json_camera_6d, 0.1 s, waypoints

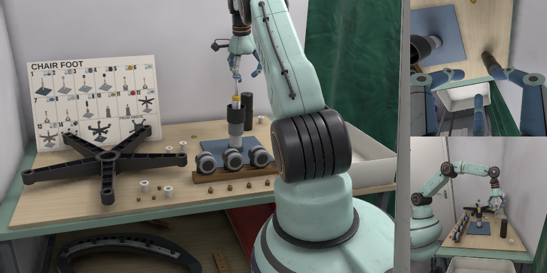R 130 -205 1333, 8 86 51, 42 -49 76, 56, tips 0 -36 138, 31 18 138, -31 18 137. Base. Camera 581, -2 -92 -40
{"arm": {"position": [0.130, -0.205, 1.333], "rotation": [-0.904, -0.154, 0.399, 0.421, -0.488, 0.765], "gripper": 0.056, "thumb": [0.000, -0.036, 0.138], "index": [0.031, 0.018, 0.138], "middle": [-0.031, 0.018, 0.137]}, "base": [0.000, 0.000, 0.000]}

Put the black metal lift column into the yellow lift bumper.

{"arm": {"position": [0.135, -0.199, 1.356], "rotation": [-0.905, -0.156, 0.396, 0.422, -0.452, 0.786], "gripper": 0.056, "thumb": [0.000, -0.036, 0.138], "index": [0.031, 0.018, 0.138], "middle": [-0.032, 0.018, 0.138]}, "base": [0.001, 0.000, 0.000]}
